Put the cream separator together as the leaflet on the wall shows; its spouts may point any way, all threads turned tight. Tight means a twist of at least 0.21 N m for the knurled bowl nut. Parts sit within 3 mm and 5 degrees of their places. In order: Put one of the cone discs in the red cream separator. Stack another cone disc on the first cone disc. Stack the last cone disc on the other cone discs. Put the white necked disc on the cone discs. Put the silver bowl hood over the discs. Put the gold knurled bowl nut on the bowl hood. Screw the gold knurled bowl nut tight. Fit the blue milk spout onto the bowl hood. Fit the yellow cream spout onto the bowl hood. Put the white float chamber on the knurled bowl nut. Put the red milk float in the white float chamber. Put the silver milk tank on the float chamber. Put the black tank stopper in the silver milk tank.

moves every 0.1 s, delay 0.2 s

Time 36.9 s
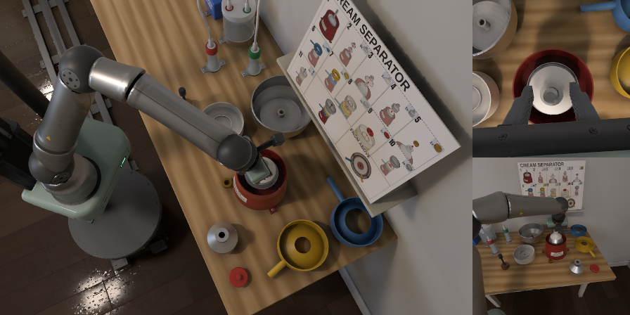C570 R516745335533593518548500412048e417674364

R496484497
R489481492500501500500
R482481485500503500500
R474488476500505500500
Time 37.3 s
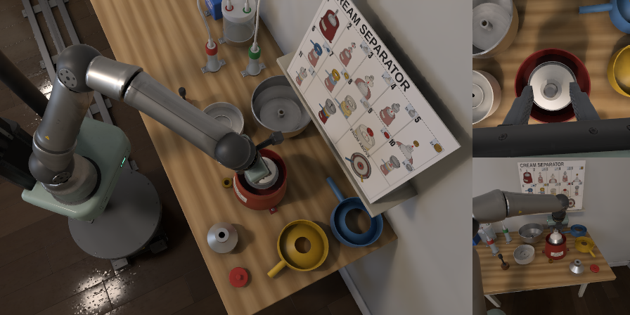C570 R514741334533593518547500412048e416674364

R468497468500507500503
R468504462500508499500
R470511460500509499504e486491489
R474518459500509500500e495496491
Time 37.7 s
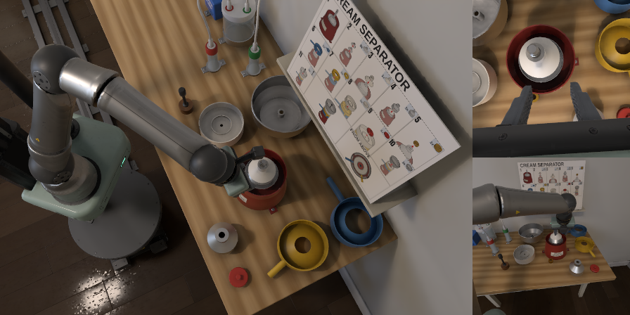C570 R502737322535592515539500408051e407668360

R478523460500508500504e502499490
R482528461500509499500e508502490
R484531465500509499500
R487532472500508500500
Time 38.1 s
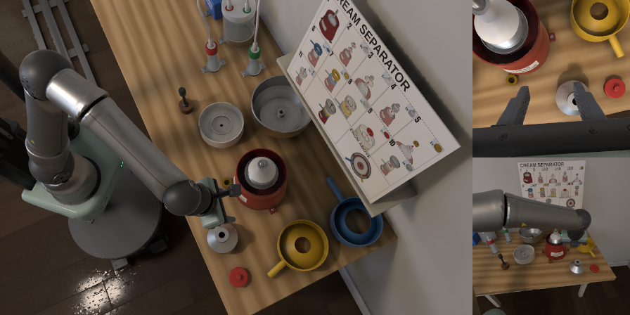C570 R491746303538592511527500404058e403665355

R489529478500506500500
R493522488499504500500
R496515494
R499508498500501500500
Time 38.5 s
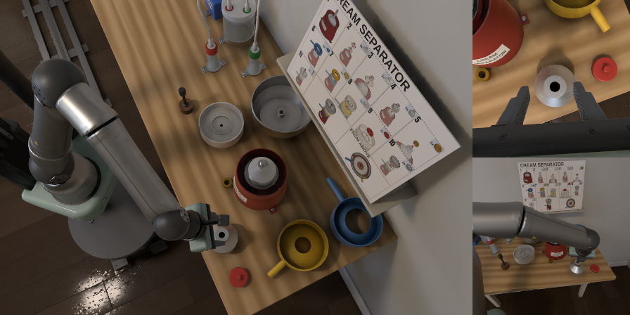C570 R486759292540591507516500401058e409667351

hold
R500500500
hold
R500501500
R502507501
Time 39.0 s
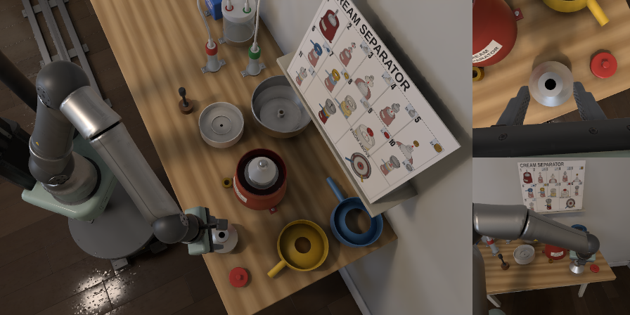C570 R486762291540591506515500401058e411668350

R504514502
R505519501
R504519501
R503514501
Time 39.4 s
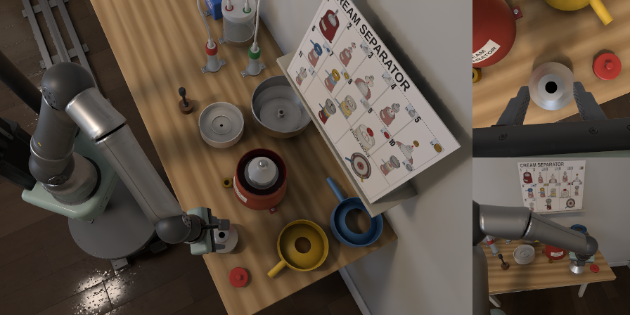C570 R487766291540591506515500401058e413669350

R502509500
hold
hold
R500500500500500500460
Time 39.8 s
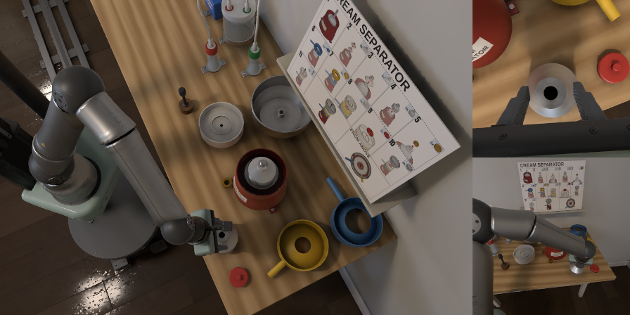C570 R488772292540591506515500401058e417671350

R500500500500500500460
R500500500500500500460
R500499500500500500490
R500499500500500500490
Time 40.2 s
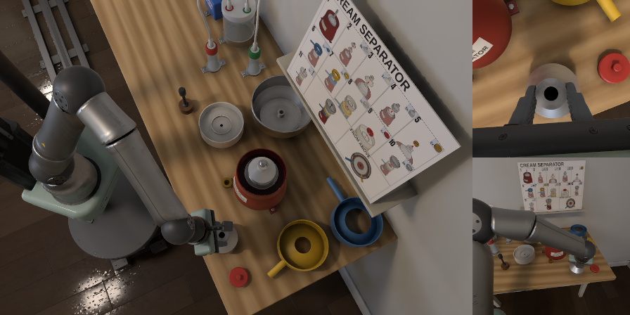C570 R488772292540592506515500401038e418671350

R500500500500500500490
R500500500
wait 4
R501491501
R502481503e492495506
R504471507500498500500e487493507
R506463511500496500500e483492506
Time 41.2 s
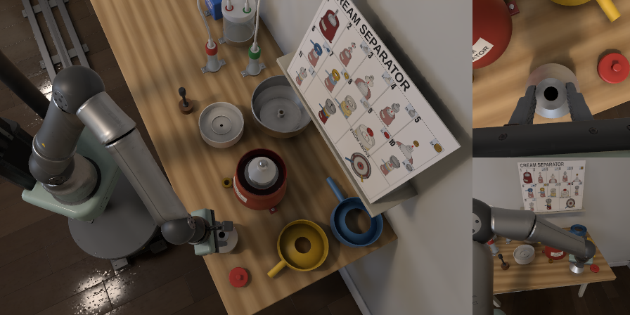C570 R488772292540592506515500401038e417671350

R509455514500494500500
R512452518500493500500
R513452520500493500500
R514453522500494500500
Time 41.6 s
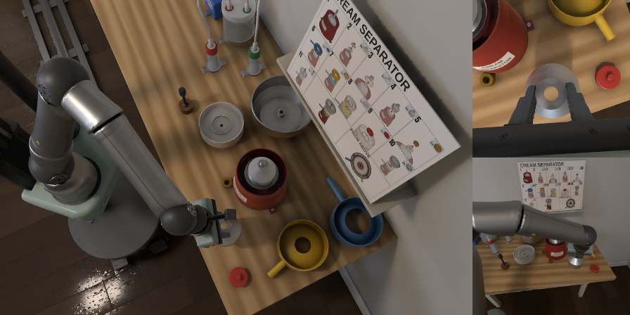C570 R491754296539592508520500402038e410668353

R516454524500494500500
R517456525500493500500e498500505
R519458527501493499500e503502505
R521462531501493499500
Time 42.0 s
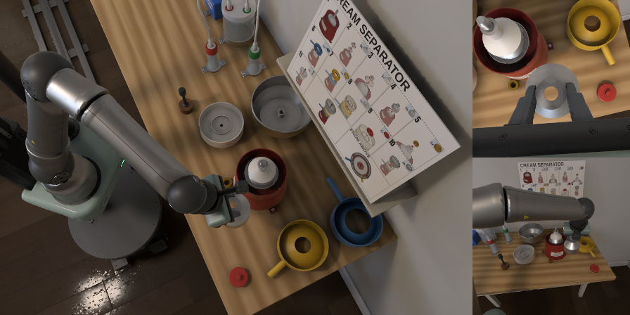C570 R497733306538592512530500405038e404665354

R523467535500493500500
R524474538500493500500
R524489537500494500500
R522502531500495500500
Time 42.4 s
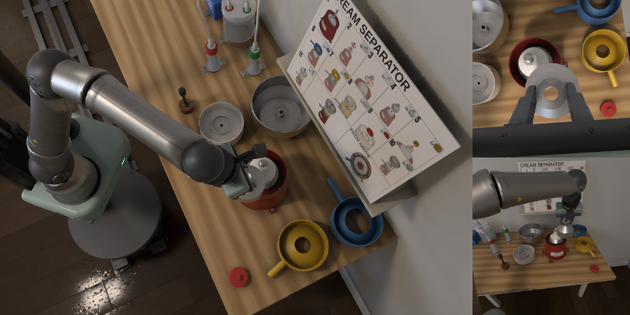C570 R506716320537592516540500408038e407667357

R515510521
R508511511501498499500
R503506505
hold
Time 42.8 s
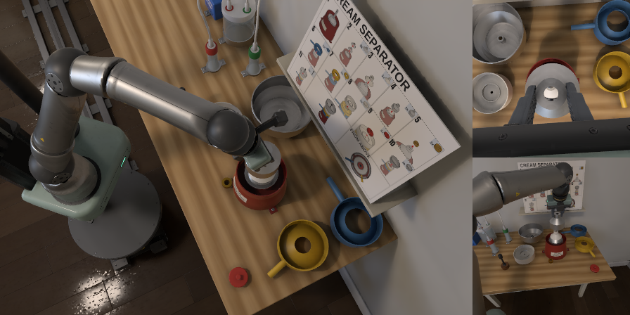C570 R515715333535592518547500411038e412671360

R499500500
hold
R500501500
R500508500
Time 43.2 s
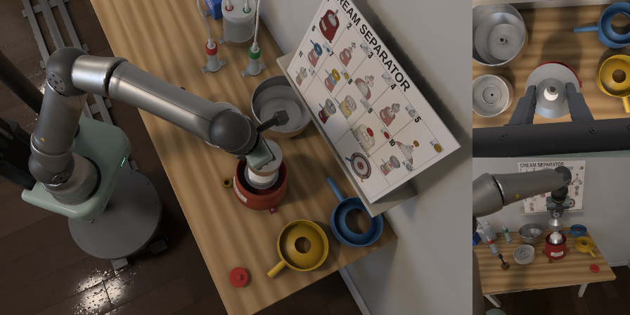C570 R516717335536591519548500412038e413671360

R500517500
R500524500e503504507
R500528500e504504508
R500530500e503503505
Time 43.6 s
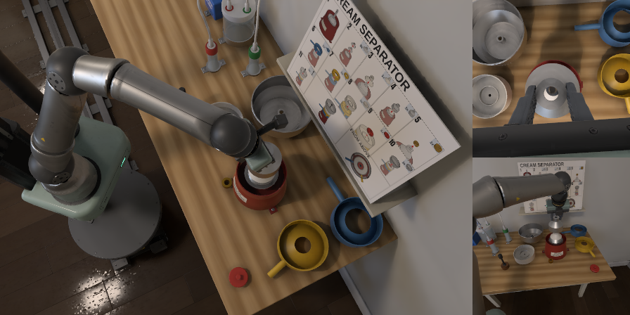C570 R516722335536591520548500412038e413671361

R499528500
R500522500
R500517500
R500517499
